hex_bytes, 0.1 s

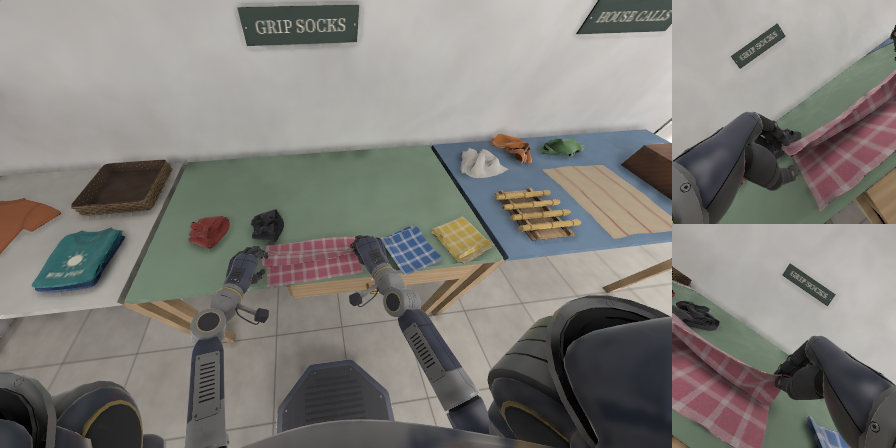R 62 615 384, -28 74 61, -22 -67 71, 0, tips 15 43 124, 22 52 126, 6 49 126, -12 47 121, -28 49 109. L -226 621 327, 12 81 58, -8 59 -80, 32, tips 15 -23 125, 21 -70 126, 4 -70 125, -13 -71 122, -27 -73 109. Base. Camera 1491, 0 79 61, 100 0 0

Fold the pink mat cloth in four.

8007AA8087DA8017FEFF780080080080080080080080080080080080080080080080A849813800800800AC8800800800800800800800800800800800800800800800800800800
